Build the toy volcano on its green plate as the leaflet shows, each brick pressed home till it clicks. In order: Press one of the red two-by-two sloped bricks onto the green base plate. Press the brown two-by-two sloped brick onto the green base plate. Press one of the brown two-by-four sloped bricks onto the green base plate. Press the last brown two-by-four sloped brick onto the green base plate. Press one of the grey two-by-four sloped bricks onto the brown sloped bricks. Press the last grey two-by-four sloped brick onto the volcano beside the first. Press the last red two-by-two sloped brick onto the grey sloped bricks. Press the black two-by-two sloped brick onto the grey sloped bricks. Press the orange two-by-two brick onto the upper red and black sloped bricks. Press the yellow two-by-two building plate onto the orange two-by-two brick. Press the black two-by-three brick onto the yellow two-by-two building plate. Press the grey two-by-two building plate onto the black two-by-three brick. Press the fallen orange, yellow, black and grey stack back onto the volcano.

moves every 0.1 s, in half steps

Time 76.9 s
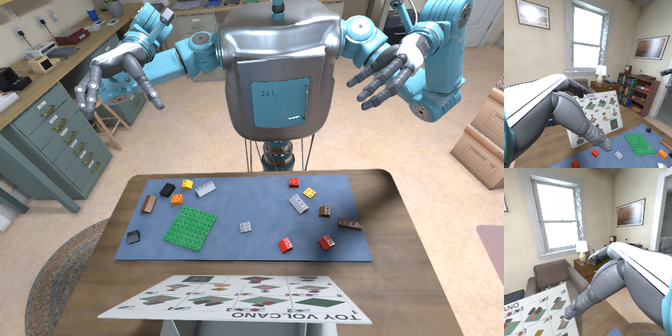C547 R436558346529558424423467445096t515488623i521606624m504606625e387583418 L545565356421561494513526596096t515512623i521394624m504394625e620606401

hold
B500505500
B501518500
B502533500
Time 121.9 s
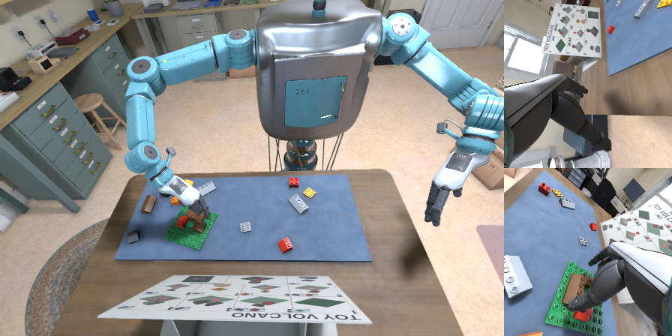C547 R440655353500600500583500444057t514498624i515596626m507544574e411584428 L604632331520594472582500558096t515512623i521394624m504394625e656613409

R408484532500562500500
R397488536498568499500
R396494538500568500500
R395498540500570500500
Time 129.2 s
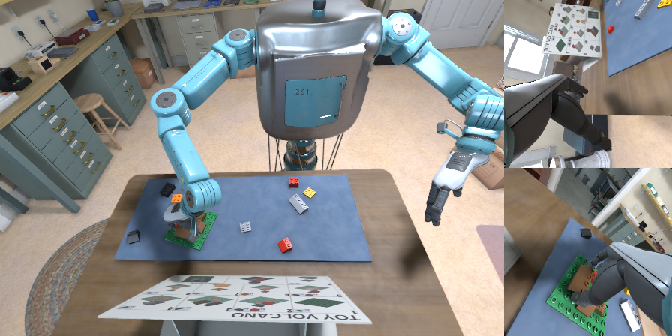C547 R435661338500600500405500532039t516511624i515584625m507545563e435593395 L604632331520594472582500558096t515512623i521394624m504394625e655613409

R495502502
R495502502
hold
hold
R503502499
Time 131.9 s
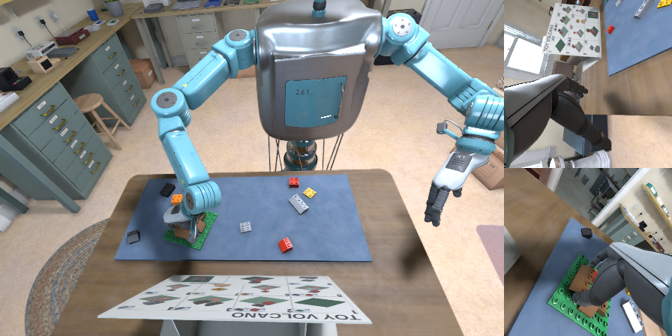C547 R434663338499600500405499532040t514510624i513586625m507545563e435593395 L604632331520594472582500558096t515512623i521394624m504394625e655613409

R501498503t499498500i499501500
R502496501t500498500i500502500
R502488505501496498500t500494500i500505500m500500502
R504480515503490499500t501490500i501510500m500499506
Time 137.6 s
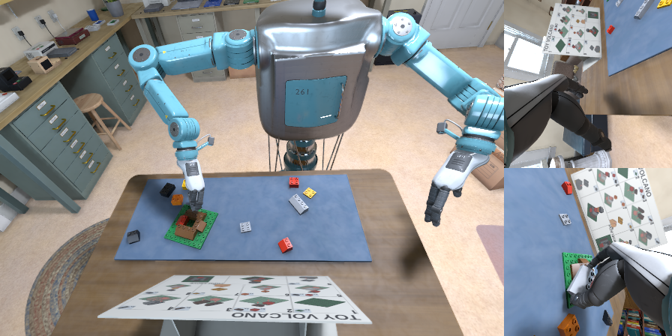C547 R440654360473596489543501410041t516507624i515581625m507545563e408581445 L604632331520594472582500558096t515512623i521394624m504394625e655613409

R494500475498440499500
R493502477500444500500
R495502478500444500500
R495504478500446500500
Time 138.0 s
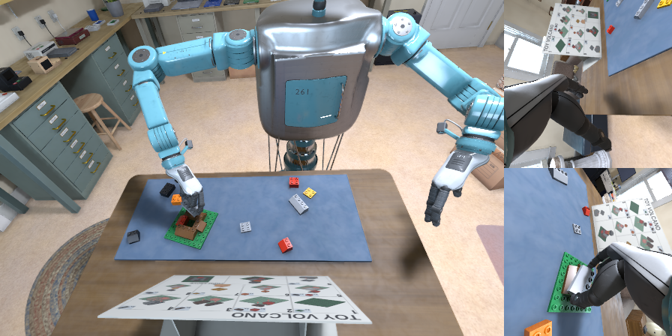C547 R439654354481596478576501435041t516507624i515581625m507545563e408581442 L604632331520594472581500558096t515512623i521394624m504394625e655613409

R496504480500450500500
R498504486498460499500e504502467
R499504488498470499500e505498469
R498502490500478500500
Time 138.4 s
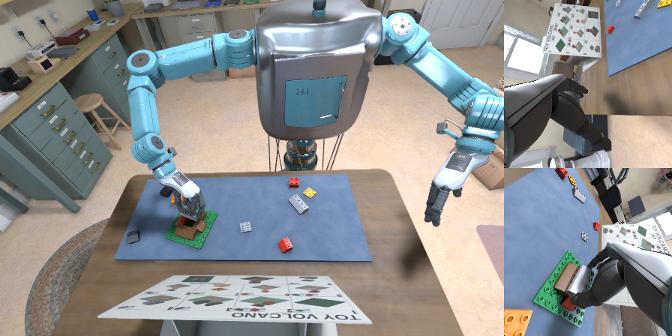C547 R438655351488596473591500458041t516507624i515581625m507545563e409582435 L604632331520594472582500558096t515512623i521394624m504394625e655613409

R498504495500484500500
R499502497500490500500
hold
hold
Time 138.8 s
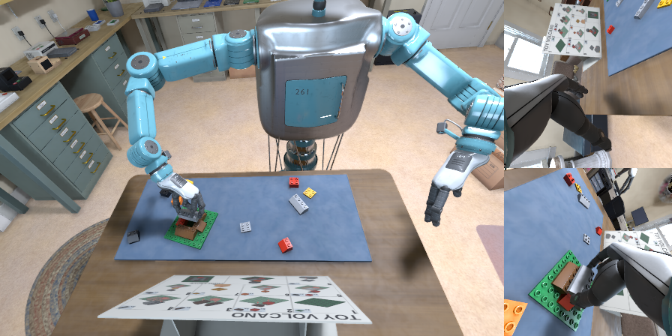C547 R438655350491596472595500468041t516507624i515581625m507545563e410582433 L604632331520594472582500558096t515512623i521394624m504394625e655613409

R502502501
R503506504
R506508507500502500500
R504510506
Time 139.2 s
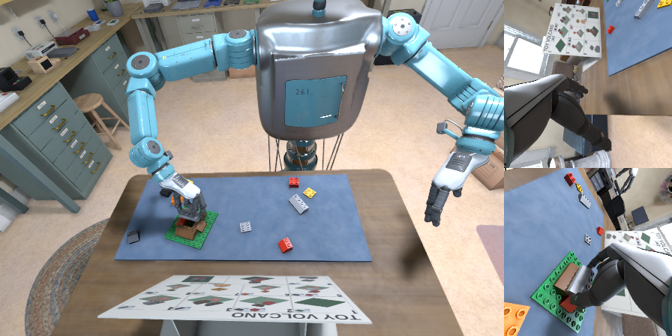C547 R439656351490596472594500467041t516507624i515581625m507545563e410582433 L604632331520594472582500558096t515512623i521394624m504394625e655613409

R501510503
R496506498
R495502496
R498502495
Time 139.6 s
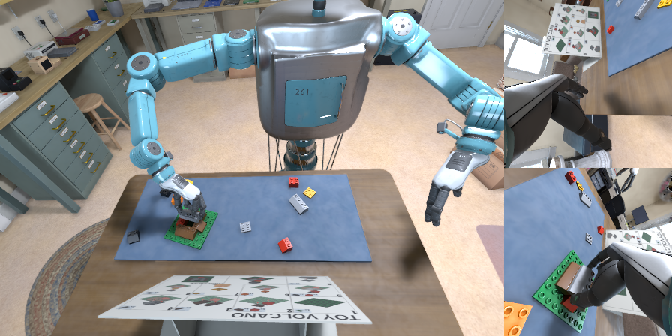C547 R438657350490596472594500467041t516507624i515581625m507545563e410583433 L604632331520594472582500558096t515512623i521394624m504394625e655613409

hold
R504502497
R505502498
R504502500
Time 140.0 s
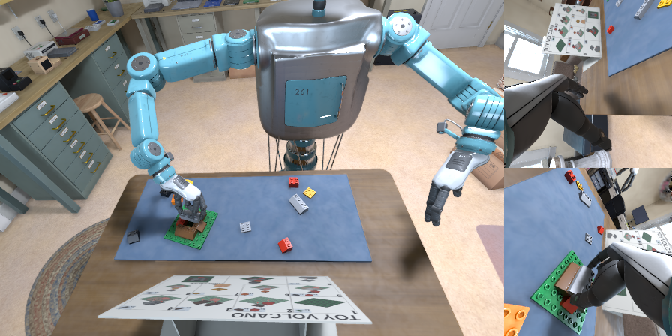C547 R439657350490596472594500467041t515507624i515580625m507545563e410583433 L604632331520594472582500558096t515512623i521394624m504394625e655613409

R503500504
R500500504
R497500501
R496502498
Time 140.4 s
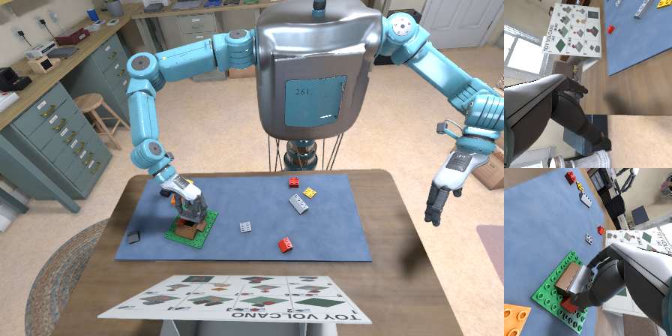C547 R439657350490596472594500467041t515507624i515580625m507545563e410583433 L604632331520594472581500558096t515512623i521394624m504394625e655613409

hold
hold
R500504500t501518499i501483498
R500508500t502532495i503470493m500500501
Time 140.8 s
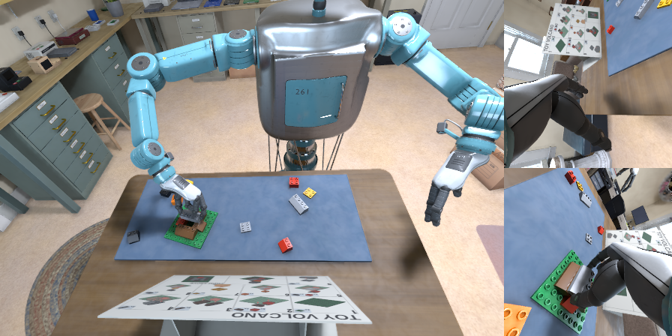C547 R439658350490596472594500467040t515507624i515580625m507545563e410583433 L604632331520594472582500558096t515512623i521394624m504394625e655613409

R500510500t504543490i505460488
R500514500t504543490
R500518500t504544489i504459486
R501522503i502458486m500500499
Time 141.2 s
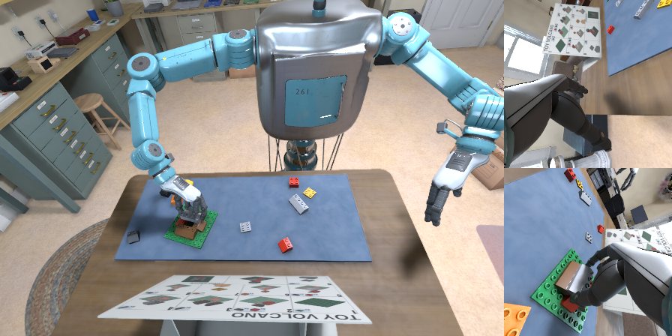C547 R439658349490595471594499466039t518508624i522580625m507545564e410583432 L604632331520594472582500558096t515512623i521394624m504394625e655613409

R500524504
R500526504504496502500
R501524498504498506500
R499522497507500510500
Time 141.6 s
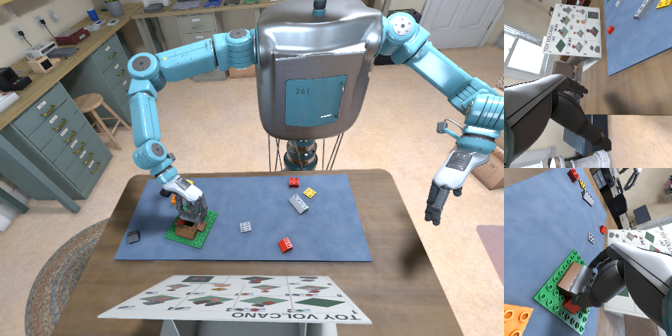C547 R439659350488595472594503467040t514508624i513579624m507545563e410583432 L604632331520594472582500558096t515512623i521394624m504394625e655613409

hold
hold
R496522498
hold
Rt503535494i505469492
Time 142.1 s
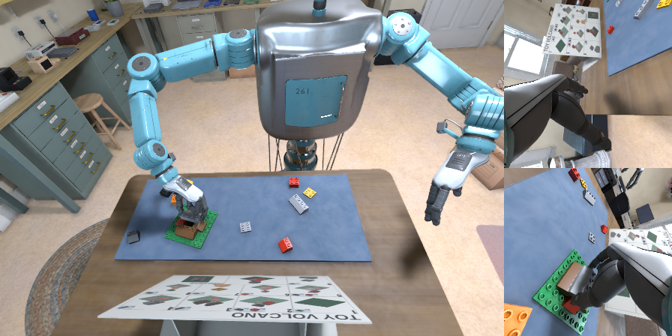C547 R439659350487595473594504467040t514507624i513578624m507545563e410583432 L604632331520594472582500558096t515512623i521394624m504394625e655613409

R496514498501500498500t501512500i502489499
R494506499499500493500t500499500i500501500
R494502499t500499500
R496500498499502497500t500499500i500502500
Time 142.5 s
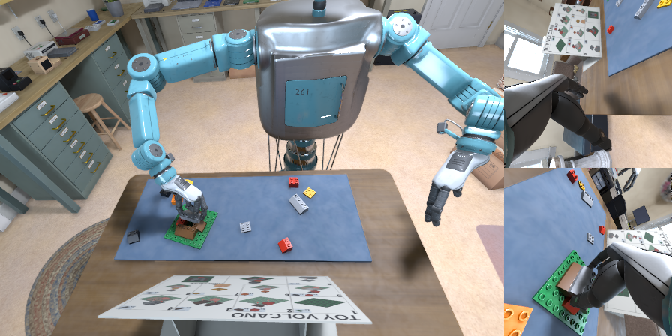C547 R439659350490596473594501467043t514505624i514580624m507545563e410583432 L604632331520594472581500558096t515512623i521394624m504394625e656613409

R498498499t500498500i500501500
R500494500t500496500i500506501m500499502
R503484499t501494500i501512501m500499505
R509472500500502500500t501493500i501514500m500498507
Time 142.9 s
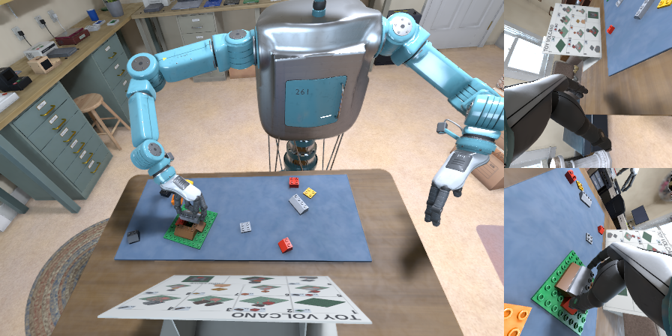C547 R439658350490596472594500466048t514502624i513585625m507544564e410583433 L604632331520594472582500558096t515512623i521394624m504394625e655613409

R525462503500506500500t500496500i501509500m500499507
R544456505500510500500t500499500m500500506
R573462510499518502500
R600472513499526502500m500500502
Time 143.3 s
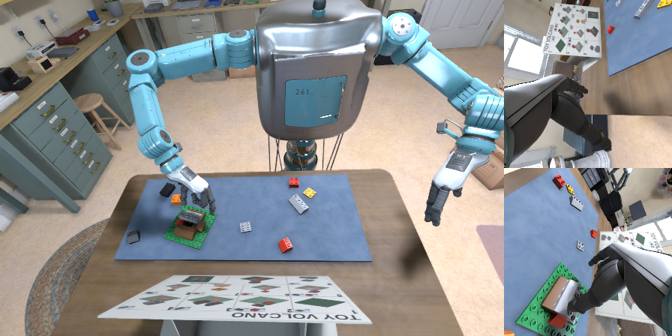C547 R448649351487595473591501459058t515497624i515597625m507543573e409581436 L604632331520594472581500558096t515512623i521394624m504394625e655612409

R613486513500528500500m500500501
R613498513498528499500
R613506513497530501500
R618510513497530501500
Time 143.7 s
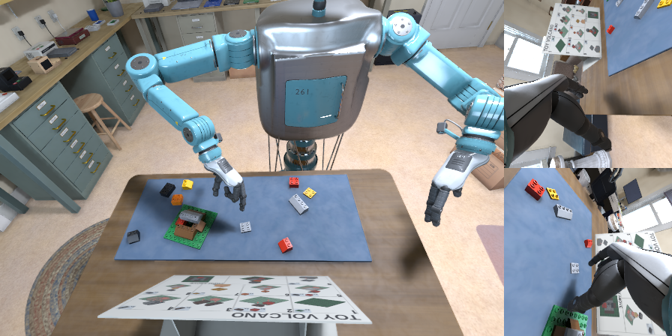C547 R469647354482595475583501444058t515497624i515596625m507543574e411582427 L604632331520594472581500558096t515512623i521394624m504394625e655613409

R621514510497532501500
R621518510496532498500
R620520512496532498500e584546387
R618522513497530501500e603548389
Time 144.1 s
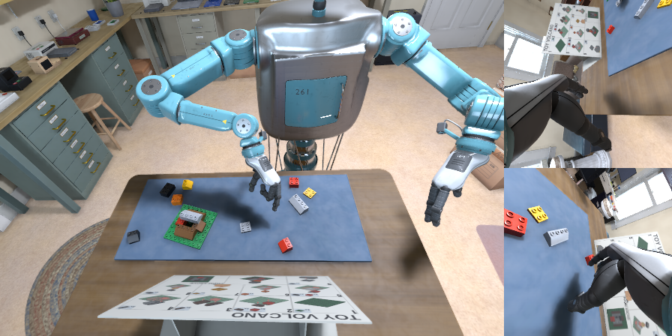C547 R498651357475595479566500425058t515497624i515596625m507543574e425591405 L604632331520594472581500558096t515512623i521394624m504394625e655613409

R609520511497528501500e613548405
R599518511499526502500e612544424
R575514509499520502500
R552510507499512502500
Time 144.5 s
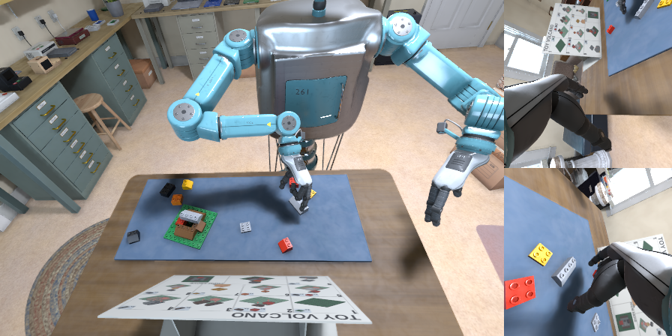C547 R519655360470594483551500414058t515497624i515596625m507543574e447600388 L604632331520594472581500558096t515512623i521394624m504394625e655613409

R527506504500506500500
hold
R500502500
R500502500
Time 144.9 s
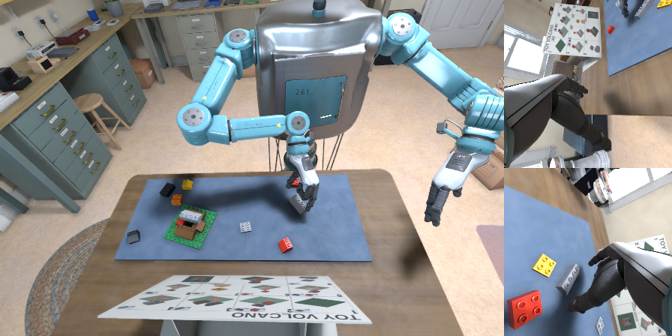C547 R522656360470594484548500412058t515497624i515596625m507543574e452601386 L604632331520594472582500558096t515512623i521394624m504394625e655613409

Rt500503500i500498500
R501510498t500506500i500495500
R502524496t500506500
R502534496t500506500i500495500
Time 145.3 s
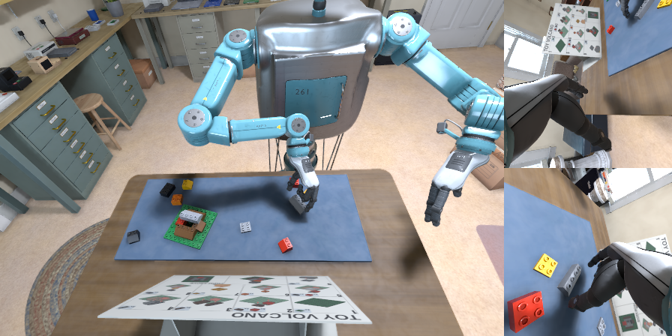C547 R522657360470594484548500412052t515501624i515593625m507543574e452603387 L604632331520594472582500558096t515512623i521394624m504394625e655613409

R501534498t500506500i500495500
R501528498t500506500i500495500
R500520500t500505500i500495500
R500510500t500505500i500495500
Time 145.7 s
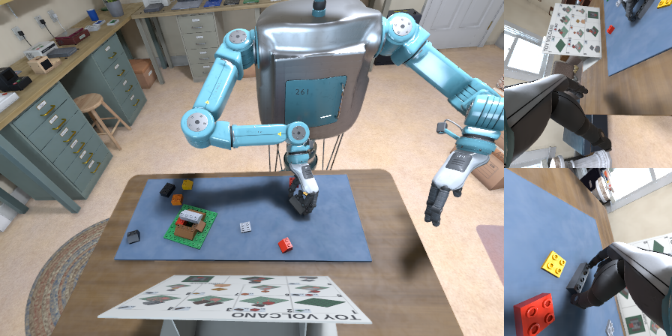C547 R523664359470594484548500412041t515508624i515586625m507543574e453606388 L604632331520594472581500558096t515512623i521394624m504394625e655613409

Rt500504500i500495500
Ri501497500
Rt501508500i501492500m500500498
Rt501513499i501487499m500500497
Rt501513499m500500497
R500498500t501514499i501486499m500500497
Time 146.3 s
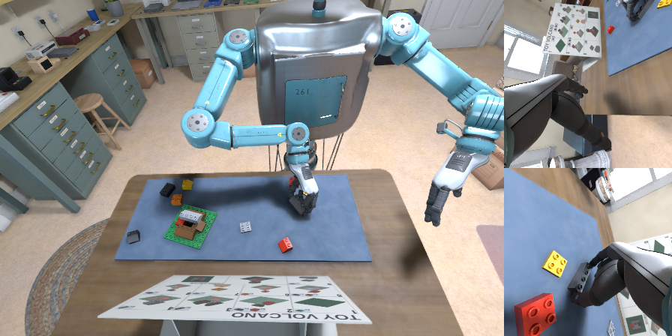C547 R523665359470594484548500412038t515511624i515584625m507543571e452606388 L604632331520594472581500558096t515512623i521394624m504394625e655613409

R500492500m500500497
R500480500m500500497e498484495
R500472500m500500497e497478492
R498468499
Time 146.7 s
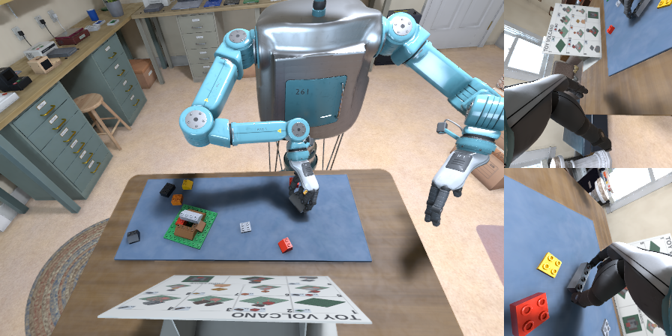C547 R523661359470594484548500412038t515510624i515584625m507544567e452604387 L604632331520594472581500558096t515512623i521394624m504394625e655612409

R496468498m500500497
R492472498
R492480498
R494488499m500501498
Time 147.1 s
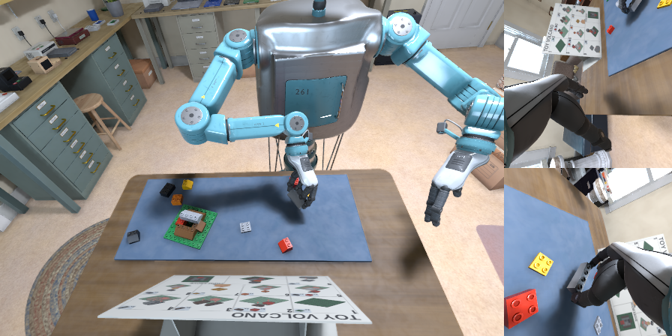C547 R521655359470594484548500412038t515510624i515584625m507544564e451601387 L604632331520594472582500558096t515512623i521394624m504394625e655613409

hold
hold
hold
R482500496500494500500
R460500492500490500500
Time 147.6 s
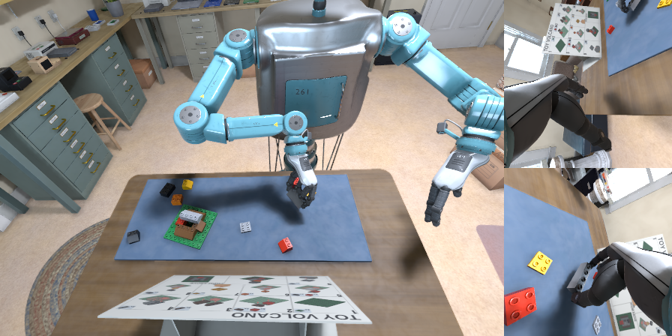C547 R520655359470594483550500413039t515510624i515584625m507545563e448600387 L604632331520594472582500558096t515512623i521394624m504394625e655613409

R433496487500484500500
R417492483500480500500e408464556
R402488483500476500500e402454573
R392486481500474500500e403454589
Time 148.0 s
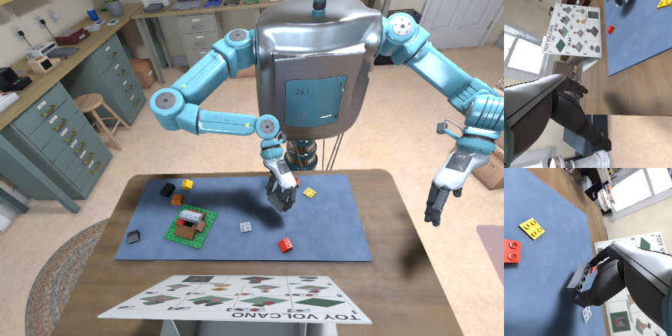C547 R503653355473594479561500421039t515510624i515584625m507545563e430593399 L604632331520594472582500558096t515512623i521394624m504394625e655613409

R388484479500474500500e416458595
R388484479500474500500e432460594
R388484479503474499500e445462589
R388486479500474500500e462470577
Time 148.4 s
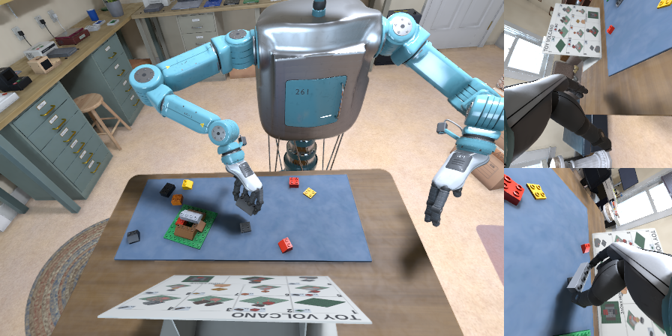C547 R479650351477594475576501434039t515510624i515584625m507545563e415584419 L604632331520594472582500558096t515512623i521394624m504394625e656613409

R391488478500472500500
R393490479500472500500
R391496478500474500500
R391502478500474500500
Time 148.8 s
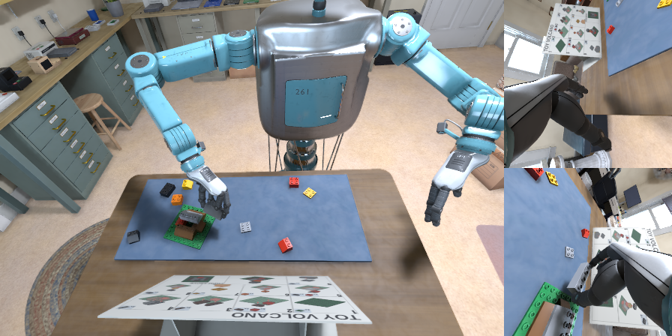C547 R458648347482594471586500448039t515510624i515584625m507545563e410581431 L604632331520594472582500558096t515512623i521394624m504394625e656613409

R403508481500476500500
R419514484499478502500
R442516488499484502500
R462512491500488500500
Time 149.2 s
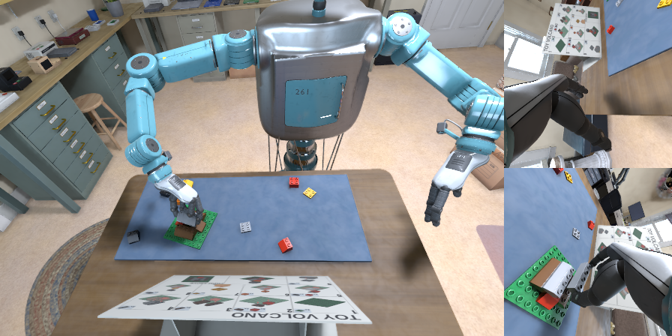C547 R438650342487594468593500463039t515510624i515584625m507545563e410582430 L604632331520594472582500558096t515512623i521394624m504394625e655613409

R480508495
hold
hold
hold
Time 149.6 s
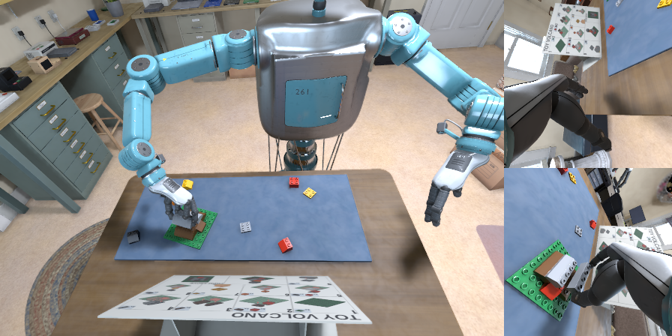C547 R435651342489594468594500466039t515510624i515584625m507545563e411583429 L604632331520594472582500558096t515512623i521394624m504394625e655613409

R498506499
R497514501
R497524501
R500526500
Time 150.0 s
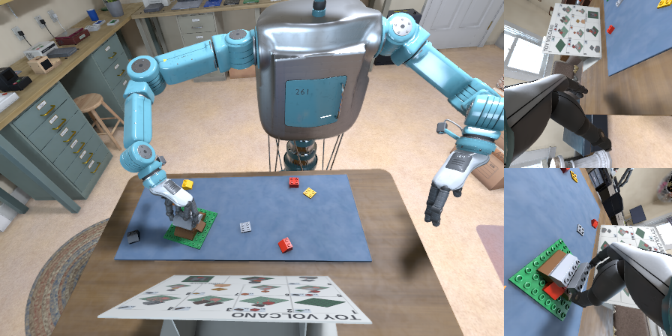C547 R435654342488594468594500466039t515510624i515584625m507545563e411584429 L604632331520594472582500558096t515512623i521394624m504394625e655613409

R502520501
R503510504
R504504502
R504504502
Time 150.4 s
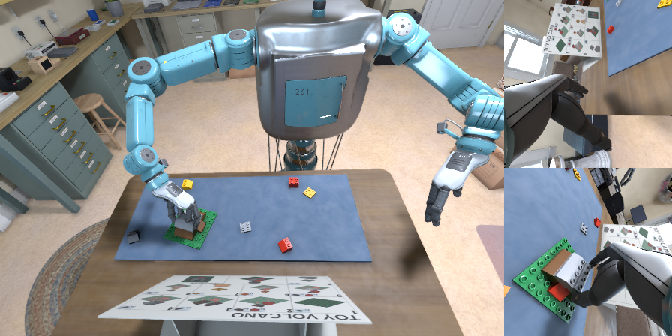C547 R435657342488594468594500466039t515510624i515584625m507545563e411584428 L604632331520594472582500558096t515512623i521394624m504394625e655613409

R502504501
R499504502
R496502503
R495502502
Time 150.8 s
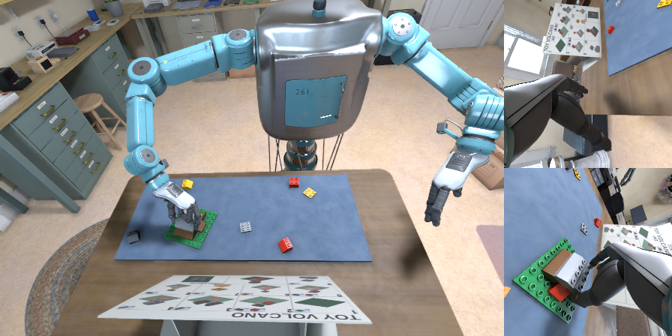C547 R435657342488594468594500466039t515511624i515584625m507545563e411584428 L604632331520594472581500558096t515512623i521394624m504394625e655613409

R495502502
hold
R500502500
R503502499
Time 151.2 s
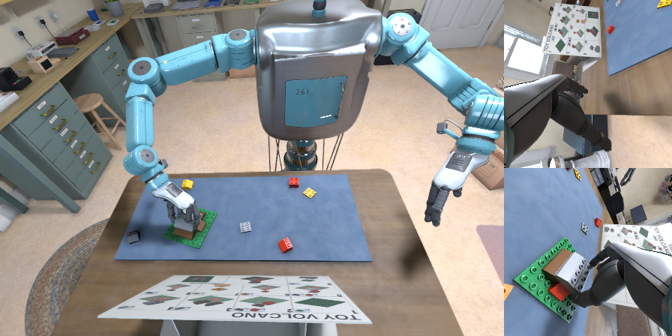C547 R435657342488594468594500466039t515510624i515584625m507545563e411585428 L604632331520594472582500558096t515512623i521394624m504394625e655613409

hold
R501504498
hold
hold
R501504498t502519498i502482498
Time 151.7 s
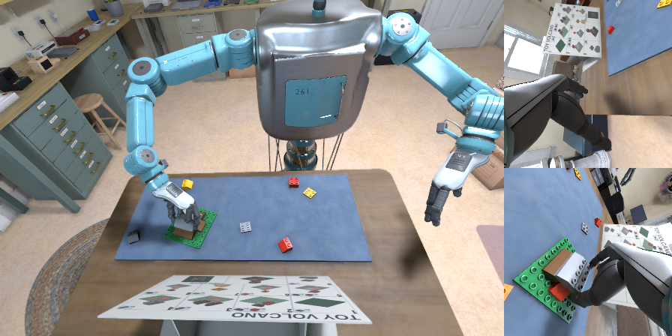C547 R435657342488594468594500466039t515510624i515584625m507545563e411585428 L604632331520594472582500558096t515512623i521394624m504394625e655613409

R501508498t503532494i503470494m500500501
R501512498t504542489i505459489
R501514498t504543488
R502518501t504544487i504459488m500500499
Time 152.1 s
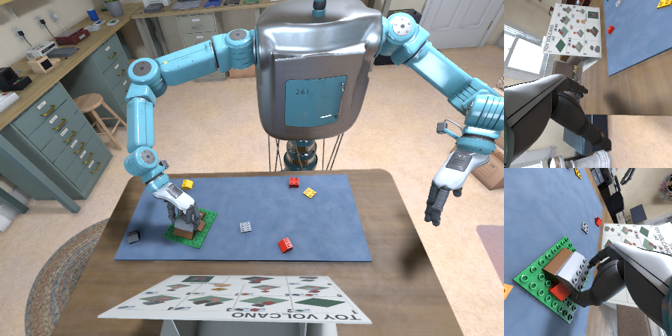C547 R435658342488594468594500466038t515511624i517583625m507545564e411585428 L604632331520594472582500558096t515512623i521394624m504394625e655613409

R502520501
R502524501i502458488
R503526499502498501500
R501524498504498506500
